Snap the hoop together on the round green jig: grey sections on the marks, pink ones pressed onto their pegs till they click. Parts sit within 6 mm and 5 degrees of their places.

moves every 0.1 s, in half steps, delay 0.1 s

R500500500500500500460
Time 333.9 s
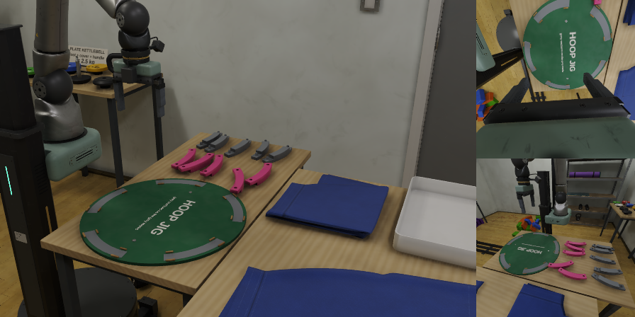C524 R438599548500600500590500457110e377507607

R504506511500500500460
R511514528500502500460
R518526552500502500467
R526536572500504500500
R533542584
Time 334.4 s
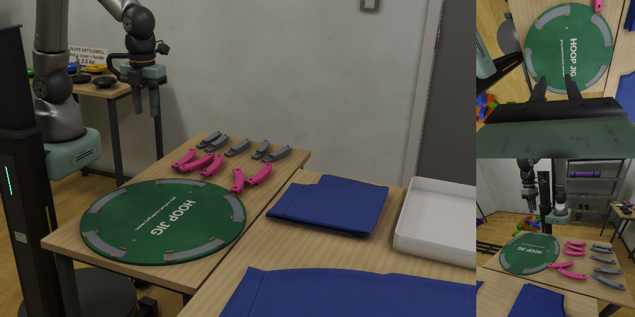C524 R441603557500600500590500456036e377507609

R535544590500504500500
R534546591500506500500
R533548593
R535548594500504500500
R536546592500506500500
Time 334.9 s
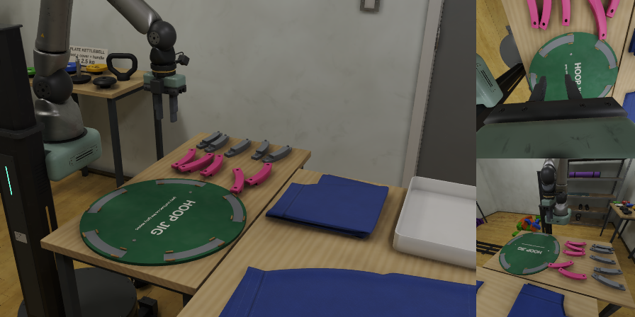C524 R450616582500600499588500452036e380508613

R534546591
R534546591503504499500
R536546592503506499500
R536546592
R536546592500504500500
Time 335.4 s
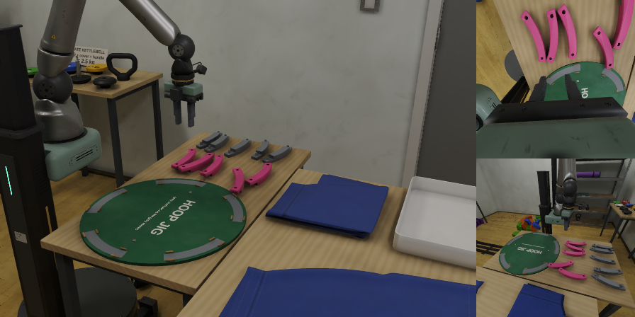C524 R460629608500600500585500448036e391511617

R534546591500504500500
R536548592500504500500
R536546592501506498500
R536546592
R533546593500504500500
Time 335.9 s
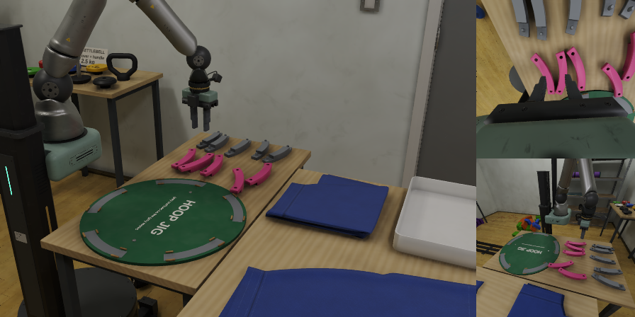C524 R470642634500600500583500444036e406518627

R533546589500504500500
R532544583501504498500
R527542570501504498500
R518544552
R510532530500502500500
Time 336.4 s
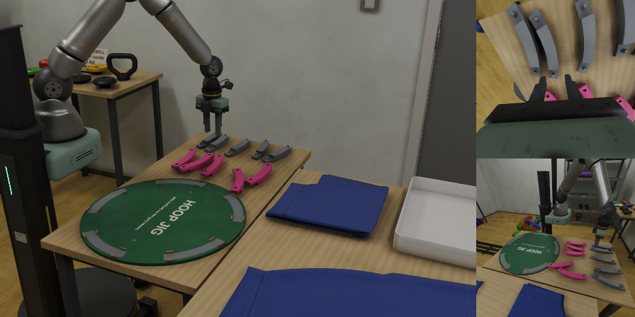C524 R479655656500600500581500441036e418529640

R504514511
R502502501
hold
hold
R500518500
R500548500
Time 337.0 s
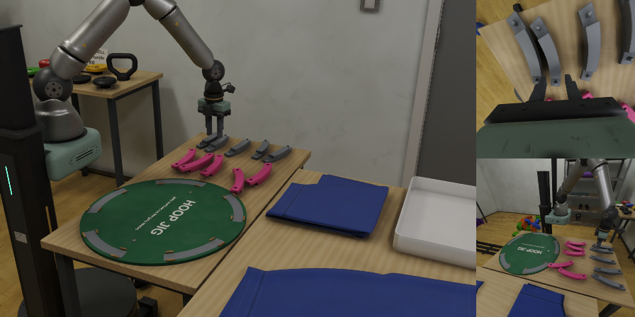C524 R480658659500600500581500441036e421532643

R500556500
R499542497
R499522497
R500508500
hold
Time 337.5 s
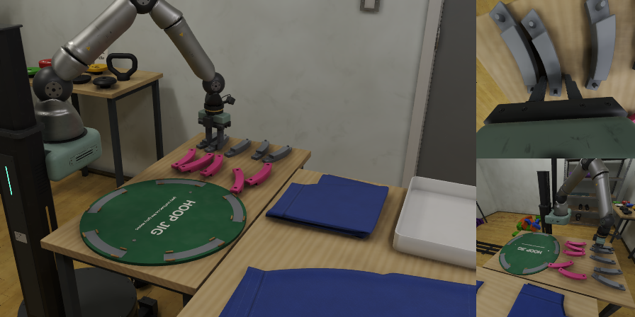C524 R480669658500600500581500441036e426538645

R500500500500500500463
hold
hold
hold
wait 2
R500468500
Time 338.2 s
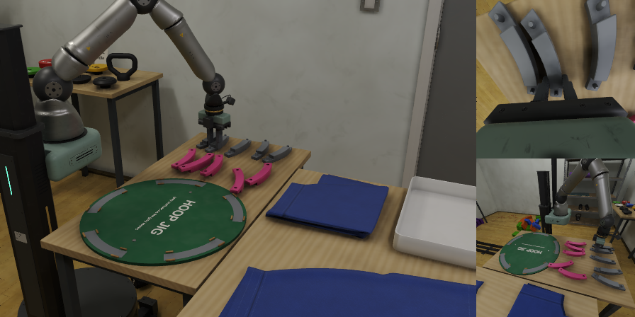C524 R480669659500600500581500441025e426538645

R500438500
R497434496
R495448488500504500500
R484468465502514501500
R472488441502522501500
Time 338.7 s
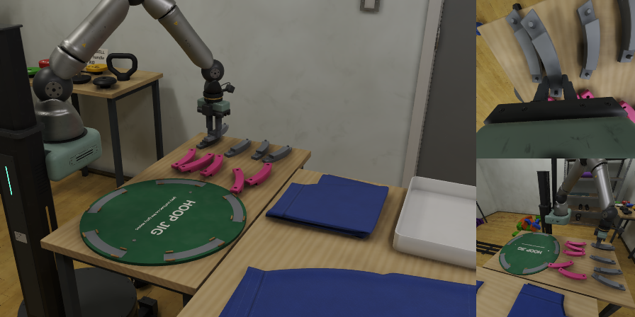C524 R479656657500600500580500440025e420531642

R464500421500528500500
R458500411500532500500
R454500405500534500500
R455500403499536502500
R457500404499536502500
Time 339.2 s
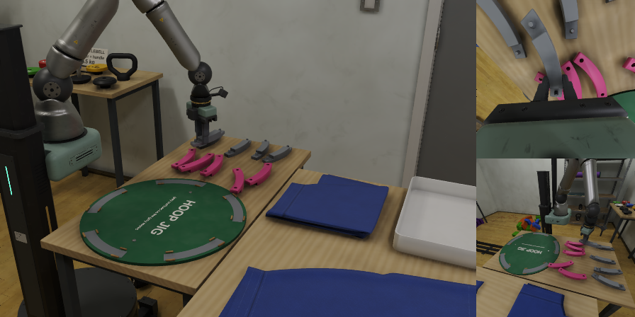C524 R469655636500600501561500420025e414524633

R456500406500534500500
R454500405500534500500
R456500406500534500500
R457500404497534501500
R456500406499534502500
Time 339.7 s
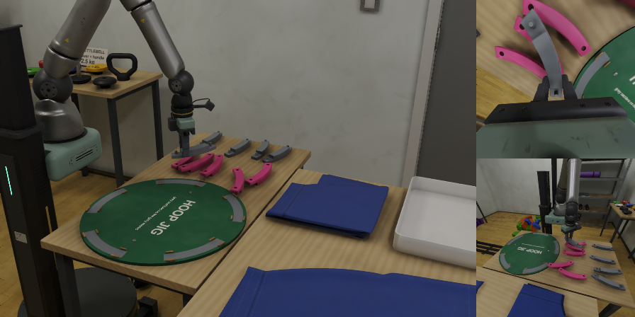C524 R456655609500600501530501405025e409520621

R456500406500534500500
R455500403500536500500
R454500405500536500500
R456500406500534500500
R456500406499534502500
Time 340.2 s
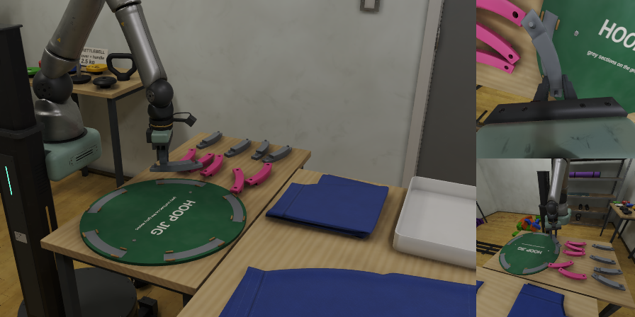C524 R443655582500600501497501400025e406518609

R456500406499534502500
R455500403498534499500
R455500403498534499500
R456500406500536500500
R456500406500536500500
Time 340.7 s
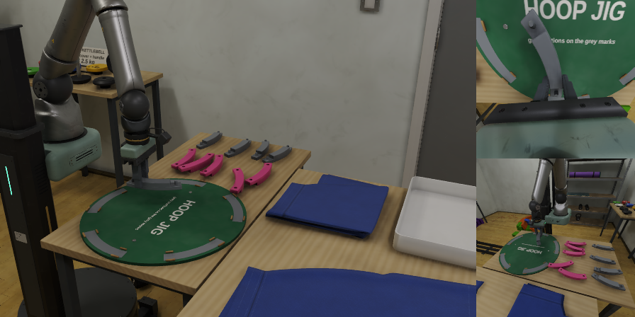C524 R431655555500600500464500407025e405520596

R454500405500534500500
R457500404500534500500
R457500404499534502500
R456502406497534501500
R458514414498532499500
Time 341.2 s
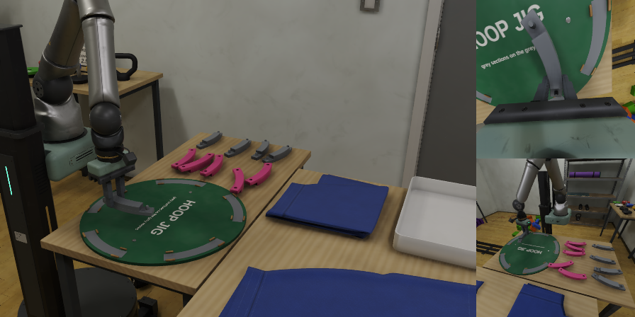C524 R418655529500600501435500424025e404525583

R465528424500528500500
R474538444500520500500
R483538467498512499500
R492522485498506499500
R498506495
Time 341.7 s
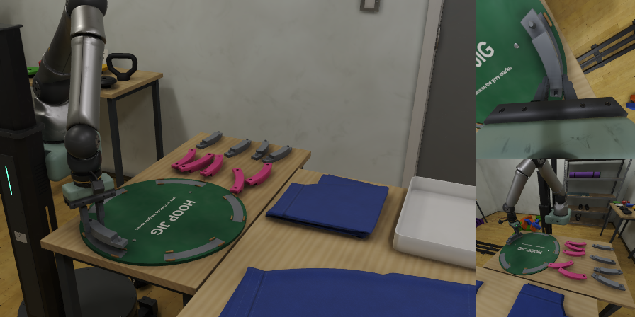C524 R410663511500600500419500441025e406535569

hold
R502500501
hold
hold
R499506502
R499512502
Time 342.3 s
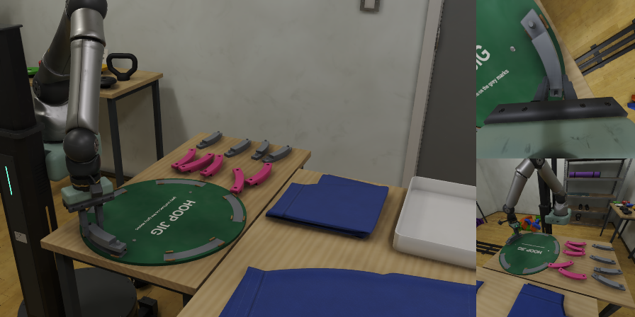C524 R410664510500600500419500441025e406535568

R500516500
R500516500
R500510500
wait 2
R500500500
hold
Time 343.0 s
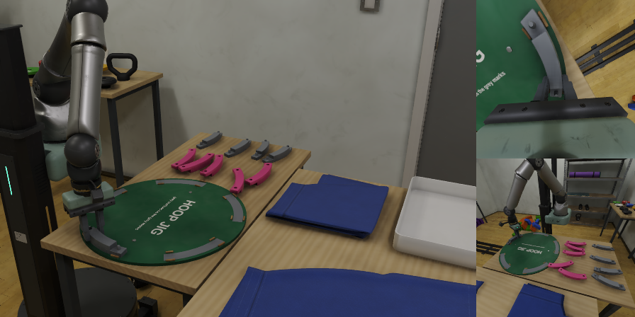C524 R410667511500600500419500441025e406537566

hold
hold
R500500500500500500515
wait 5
R500470500
R501442503
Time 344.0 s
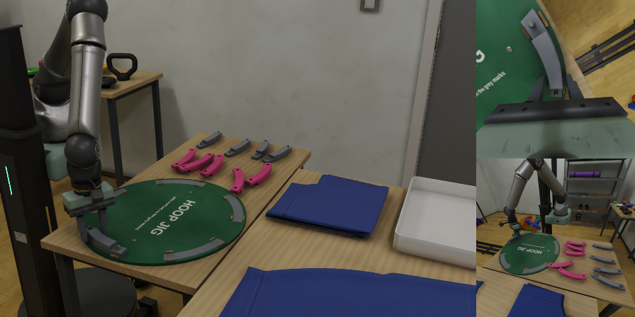C524 R410667511500600500419500441040e406537566

R510444516500494500500
R521460533500488500500
R538478557500478500500
R550494579500470500500
R557500587500466500500
